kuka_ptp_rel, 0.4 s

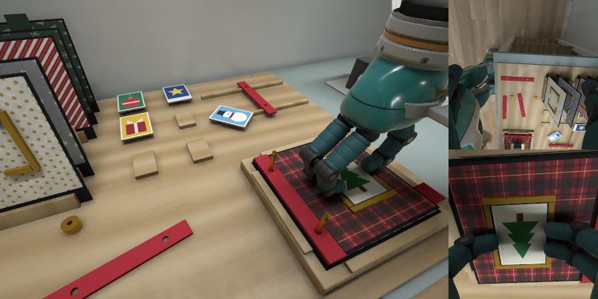R joints 48 71 -58 136 68 -85 -17, 291 -240 39, 0 -1 -100, 0 100 -1, 44, tips 0 -33 131, 12 28 130, -12 28 130. L joints 107 106 -68 126 -59 102 47, 289 343 354, 1 0 -100, 100 0 1, 126, tips 0 75 145, 12 -74 147, -12 -74 147. Torso joints 482. Base. Head -22 42. Camera 186 -31 244, 69 -28 -67, -37 -93 0

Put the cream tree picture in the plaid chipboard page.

R: PTP_REL {A1 0.94, A2 0.63, A3 0.79, A4 0.82, A5 1.63, A6 -0.69, A7 0.36}
R: GRIP(46.6)
R: SET_thumb({thumb_x 0.0, thumb_y -5.8, thumb_z 3.1})
R: SET_index({index_x 0.0, index_y 5.5, index_z 0.8})
R: SET_middle({middle_x 0.0, middle_y 5.0, middle_z 0.6})
L: PTP_REL {A1 0.00, A2 0.06, A3 0.01, A4 0.03, A5 0.01, A6 0.00, A7 -0.03}
